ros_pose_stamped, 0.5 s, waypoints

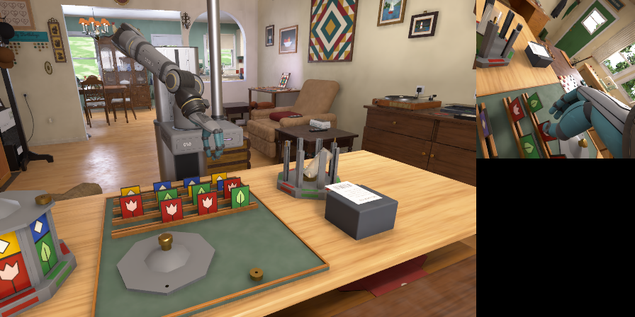R 492 -45 156, 4 -1 -100, 92 39 3, 18, tips 13 24 104, 17 54 105, 3 55 105. Base. Camera 1179 -257 381, -88 36 -32, 39 92 -2
pose: {position: {x: 0.4921, y: -0.0447, z: 0.1559}, orientation: {x: 0.552, y: 0.834, z: 0.006, w: 0.020}}
gripper: {position: 0.0176}
thumb: {thumb_x: 0.0126, thumb_y: 0.0244, thumb_z: 0.1043}
index: {index_x: 0.0174, index_y: 0.0544, index_z: 0.1052}
middle: {middle_x: 0.0031, middle_y: 0.0547, middle_z: 0.1051}
base: {forward: 0.0000, left: 0.0000, turn_left: 0.000}

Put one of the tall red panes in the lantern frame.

pose: {position: {x: 0.4899, y: -0.2598, z: 0.1124}, orientation: {x: 0.711, y: 0.703, z: -0.003, w: 0.001}}
gripper: {position: 0.0175}
thumb: {thumb_x: 0.0127, thumb_y: 0.0247, thumb_z: 0.1044}
index: {index_x: 0.0179, index_y: 0.0541, index_z: 0.1052}
middle: {middle_x: 0.0031, middle_y: 0.0548, middle_z: 0.1050}
